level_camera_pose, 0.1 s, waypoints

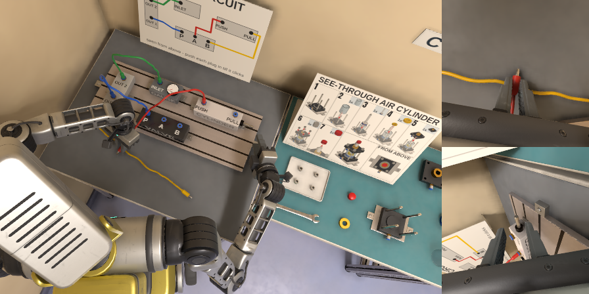R 198 1108 371, -10 45 89, -17 87 -46, 33. L -273 1162 362, -20 95 -25, -78 0 63, 12. Base. Camera 1182, 6 95 30, 100 -6 0
R549777343490545589483587454033 L432791341480595475422500563012 B500500500

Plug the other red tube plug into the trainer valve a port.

L433787341480595475422500563000
